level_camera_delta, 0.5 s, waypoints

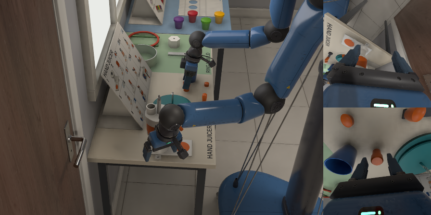R 118 1159 1627, -18 98 1, -7 0 -100, 56. L 2 1041 1061, -15 94 31, -90 0 -44, 92. Base. Camera 1984, 0 63 78, 100 -1 0

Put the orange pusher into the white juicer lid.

R500500500500500500460 L500500500 B500500500
